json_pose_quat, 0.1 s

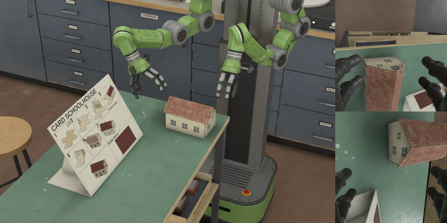R 511 -243 999, 3 48 -87, 4 87 48, 119, tips 18 -68 147, 18 68 147, -18 67 147, -18 -67 147. L 441 68 1016, 42 -2 -91, 91 2 42, 92, tips 18 54 146, 18 -54 147, -18 -54 146, -18 54 147. Base. Camera 2222 607 2148, -76 -34 -55, -41 91 0
{"right": {"position": [0.511, -0.243, 0.999], "rotation": [0.008, 0.023, 0.968, 0.250], "gripper": 0.119, "thumb": [0.018, -0.068, 0.147], "index": [0.018, 0.068, 0.147], "middle": [-0.018, 0.067, 0.147], "ring": [-0.018, -0.067, 0.147]}, "left": {"position": [0.441, 0.068, 1.016], "rotation": [0.160, 0.685, 0.696, 0.145], "gripper": 0.092, "thumb": [0.018, 0.054, 0.146], "index": [0.018, -0.054, 0.147], "middle": [-0.018, -0.054, 0.146], "ring": [-0.018, 0.054, 0.147]}, "base": [0.000, 0.000, 0.000]}

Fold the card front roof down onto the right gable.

{"done": true}
